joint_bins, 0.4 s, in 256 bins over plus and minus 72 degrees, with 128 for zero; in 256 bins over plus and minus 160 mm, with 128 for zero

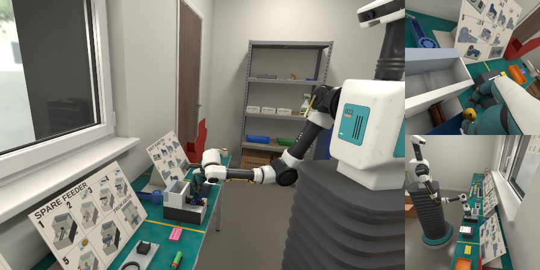R joints 12 12 85 -24 -88 76, 438 -416 875, 0 0 -100, 19 -98 0, 17, tips 16 31 124, 24 63 125, 6 63 125, -10 41 57, -21 41 52. Torso joints 450. Base. Camera 619 530 1424, -19 -94 -27, -98 19 4

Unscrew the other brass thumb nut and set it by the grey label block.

108 150 149 176 163 64 5 129 133 126 128 126 127 128 126 127 128 130 127 128 128 128 128 128 128 128
